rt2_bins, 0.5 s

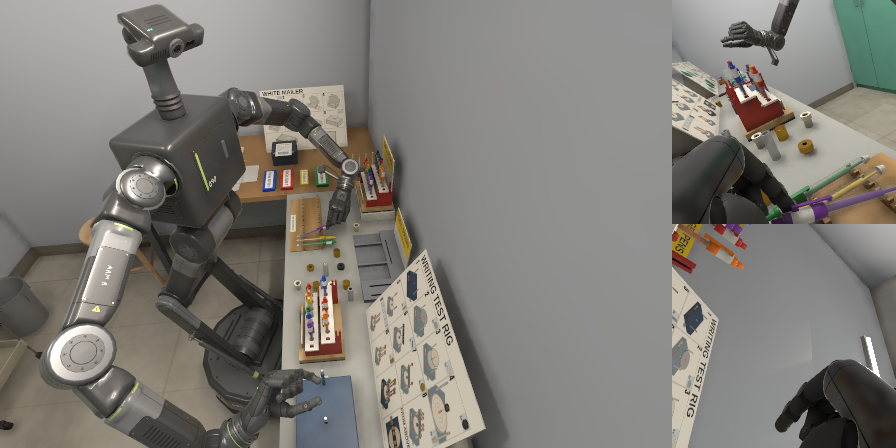R 458 -430 235, 97 21 16, -26 87 42, 9, tips 15 30 124, 16 64 125, 6 44 74, -10 41 66, -21 39 60. L 296 220 59, -25 -37 -89, -19 92 -33, 3, tips 15 -33 124, 16 -58 126, 7 -44 73, -10 -40 65, -22 -39 58. Base. Camera 599 -689 928, -21 71 -67, 97 25 -4

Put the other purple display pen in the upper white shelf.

0 128 128 128 128 128 128 230 128 128 128 128 128 128 128 128 128 128 128 128 128 128 128 128 128 144 129 128 128 255 129 119 125 129 136 125 128 128 125 128 128 126 129 127 126 128 128 128
